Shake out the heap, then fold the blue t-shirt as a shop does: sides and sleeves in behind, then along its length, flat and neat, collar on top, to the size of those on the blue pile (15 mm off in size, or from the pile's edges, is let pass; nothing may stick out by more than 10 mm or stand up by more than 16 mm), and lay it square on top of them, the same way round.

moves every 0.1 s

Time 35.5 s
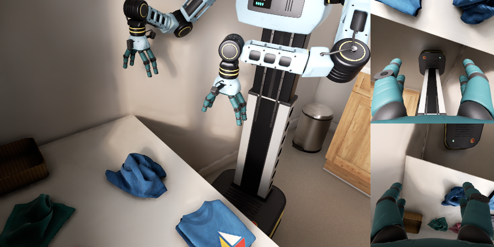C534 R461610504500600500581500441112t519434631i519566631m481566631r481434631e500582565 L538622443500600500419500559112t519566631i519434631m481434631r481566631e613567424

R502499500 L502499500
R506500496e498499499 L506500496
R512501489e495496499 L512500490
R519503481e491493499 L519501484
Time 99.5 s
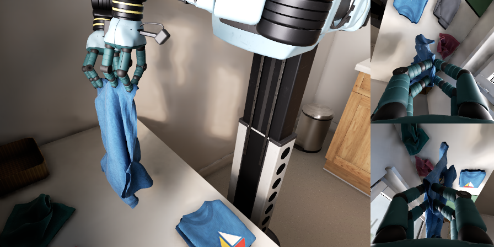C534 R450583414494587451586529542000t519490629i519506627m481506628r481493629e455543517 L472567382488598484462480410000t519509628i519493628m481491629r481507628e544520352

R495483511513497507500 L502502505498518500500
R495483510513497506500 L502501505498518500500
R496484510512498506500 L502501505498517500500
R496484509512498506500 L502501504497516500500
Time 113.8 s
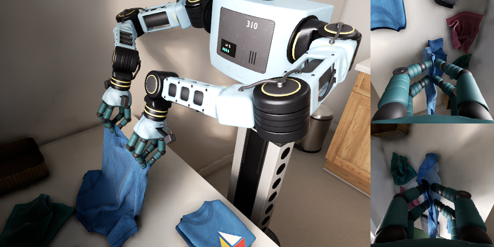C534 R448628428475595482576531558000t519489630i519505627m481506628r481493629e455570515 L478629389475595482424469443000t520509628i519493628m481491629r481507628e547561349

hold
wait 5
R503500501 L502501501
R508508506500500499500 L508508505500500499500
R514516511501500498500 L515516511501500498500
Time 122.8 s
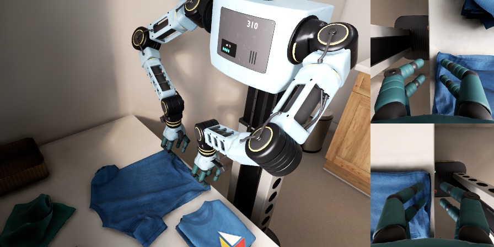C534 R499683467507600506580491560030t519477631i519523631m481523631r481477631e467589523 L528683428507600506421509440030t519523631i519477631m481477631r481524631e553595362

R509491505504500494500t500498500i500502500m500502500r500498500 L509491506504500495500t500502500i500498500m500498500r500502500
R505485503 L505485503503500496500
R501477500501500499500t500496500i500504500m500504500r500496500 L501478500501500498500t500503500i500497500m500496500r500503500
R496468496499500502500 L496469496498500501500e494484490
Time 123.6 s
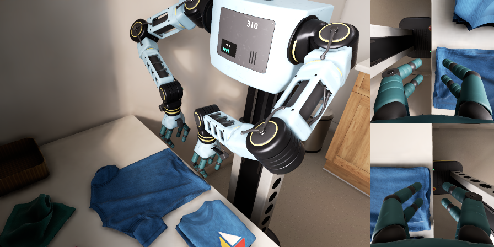C534 R498669466507600505580491560038t519473631i519527631m481527631r481473631e465583527 L527669427507600506421509440037t519527631i519473631m481473631r481527631e552589358

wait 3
R501499500
L500501500
hold
hold
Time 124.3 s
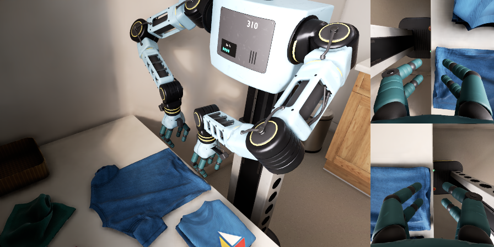C534 R497669466507600505580491560038t519473631i519527631m481527631r481473631e465583527 L527669427508600506421509440038t519527631i519473631m481473631r481527631e552589358

hold
R500496498500503501500t500495500i500506500m500506500r500494500 L500495498500504501500t500506500i500495500m500495500r500506500
R499492496500506501500t500489500i500511500m500511500r500489500 L498490495499507501500t500511500i500489500m500489500r500511500
R497489494500509501500 L496486491499510502500
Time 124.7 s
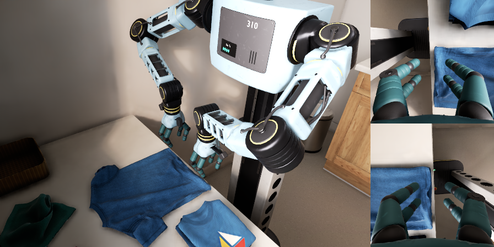C534 R497668466507600505581492558048t519468631i519532631m481532631r481468631e465583527 L527668426507600505419509443047t519532631i519469631m481469631r481531631e552588357

R497487494501511501500 L495485489500511501500
R497485493501513501500 L494484488500513501500
R497484492500514501500 L492484487500514501500
R497484492500515501500 L491483486500516501500r500501500
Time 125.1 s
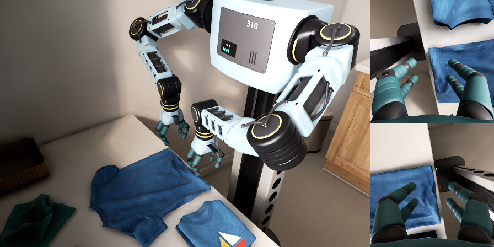C534 R495663463506600504590492544060t519462631i519538631m481538631r481462631e465582527 L524662422506600504410507457059t519537631i519462631m481462631r481537631e551583355

R498484491500516501500 L490483485500516501500
R498483490500517501500 L489482483500517501500
R498483489500518501500 L487482482500518501500
R498483488500519501500 L486482481500519501500
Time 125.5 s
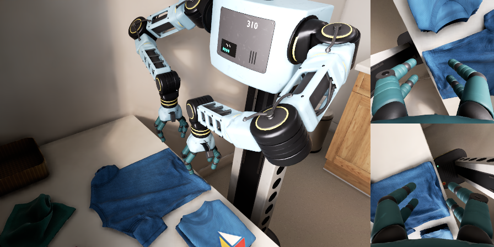C534 R494657460506600503597493525060t519462631i519538631m481538631r481462631e464581526 L519656416506600503403506476059t519537631i519462631m481462631r481538631e551577351

R499483487500519501500 L485483480500519501500
R499484487501520501500 L483484480500519501500
R500484487501520501500e495501489 L482485479500520501500
R500485486500520502500 L481486478500520502500
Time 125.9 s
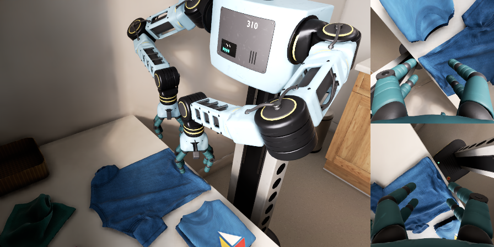C534 R494652456506600503600494504060t519462631i519538631m481538631r481462631e463582524 L514651410505600502400506496059t519537631i519462631m481462631r481538631e551571349

R501486485500520502500 L479487477500521502500
R502487484500521502500 L478487477500521502500
R503487484500521501500 L477489477500521501500
R503489484500521501500 L477490477500520501500
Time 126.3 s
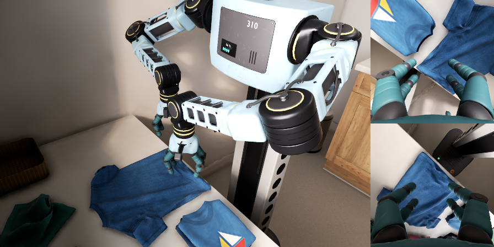C534 R494647450504600501597496477060t519462631i519538631m481538631r481462631e462584519 L506647401504600501403504523059t519537631i519462631m481462631r481538631e551566347

R504490484500520501500 L476492477500520501500e498489499
R505491484500520501500 L475492476500520502500e497489500
R505492484500519501500 L474494476500520502500
R506493484500519502500 L474495477500519502500
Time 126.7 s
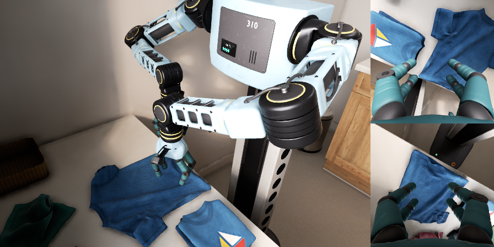C534 R495644444503600501589497455060t519462631i519538631m481538631r481462631e462587514 L497645393503600501411502545059t519538631i519462631m481462631r481538631e550563347

R506494484500519502500 L474496478500519502500
R507494484500518501500 L475497478500518502500
R507495484500517501500 L475498479500517502500
R507497485500516501500 L476499479500516501500
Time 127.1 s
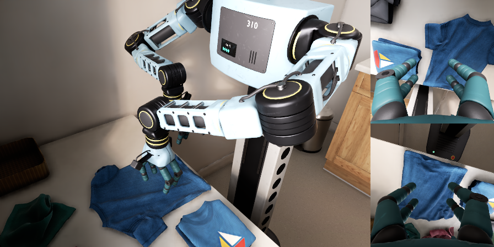C534 R497643439502600501578499437060t519462631i519538631m481538631r481462631e463591508 L488644385502600501422501563059t519538631i519462631m481462631r481538631e549562348

R507497485500515501500 L477500481500516501500
R507498486500514501500 L478500482500515501500
R507498487500513501500 L479501483500513502500
R507499489500512501500e507512487 L481501485500512502500
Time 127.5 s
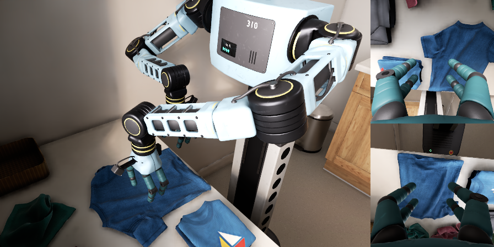C534 R499642434501600501567500425060t519462631i519538631m481538631r481462631e464594502 L480644379501600501434500575059t519538631i519462631m481462631r481538631e546563350

R506499491500510501500e511515491 L484501487499510502500
R504500494500507501500e510513495 L490500491499507501500
L495500496
hold
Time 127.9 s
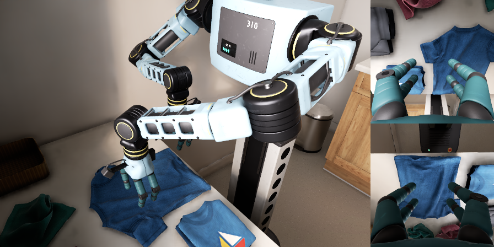C534 R500642432500600501561501420060t519462631i519538631m481538631r481462631e468598500 L476644376500600500440500580059t519538631i519462631m481462631r481538631e544563352

hold
hold
R499499501499497500500t500512500i500488500m500488500r500512500 L502499500t500488500i500512500m500512500r500488500
R496499502499493500500
R494499502499489500500t500511500i500488500m500488500r500512500 L502498500500499500500t500489500i500512500m500512500r500489500
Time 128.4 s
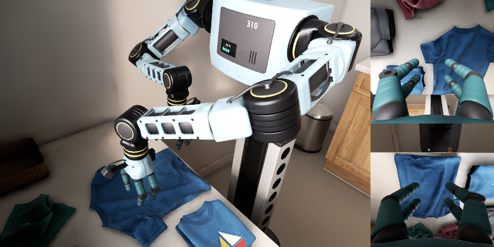C534 R499642432500600500562500421049t519468632i519533631m481533631r481467632e467598500 L476645376500600500440500580048t519531632i519467631m481467632r481533631e544563352

R493499503499488500500t500506498i500490498m500490498r500510498 L502498500t500494498i500510498m500510498r500490498
R492499503499487500500t500503500i500497500m500497500r500503500 L502498499500498500500t500498500i500503500m500503500r500497500
R491499503500486500500t500507499i500490498m500491498r500510498 L503498499
R490498503500485500500t500500501i500501501m500501501r500499501 L503498499
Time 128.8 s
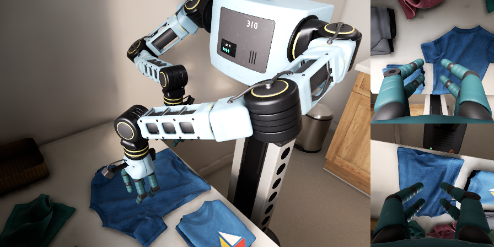C534 R496642433500600499574499433028t519477631i519522631m481522630r481478631e465595502 L477644376500600500438500579031t519524631i519476631m481476631r481524631e545563352

R490499503500484500500r500498500 L503498499500499500500
R490498503500483500500 L503498499
R489499504500482500500t500499500 L503498500500498500500
R489498504500482500500i500501500r500499500 L503498500
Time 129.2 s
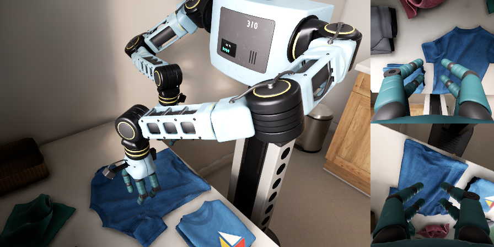C534 R493641434500600500584499446031t519476631i519523631m481523631r481477631e463592504 L477644375500600500438500578032t519524631i519476631m481476631r481524631e545563351

R489499504500482500500 L503498499500498500500
R488498504500481500500 L503498499500498500500
R487498504500480500500 L504498499
R487498504500479500500 L504498499500498500500
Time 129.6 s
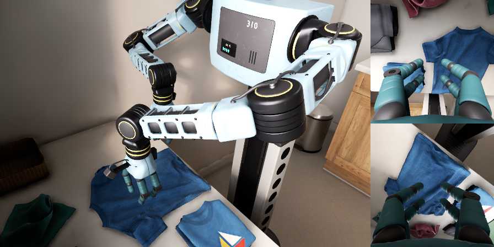C534 R488641435501600500595499468031t519476631i519524631m481524631r481476631e462589507 L478643375500600500436500577032t519524631i519476631m481476631r481524631e546563350

R486499504500479501500 L504497498
R486499505500479501500 L504497499500498500500
R486499505500478501500 L504497499500498500500
R486498505500477500500 L504498499500498500500
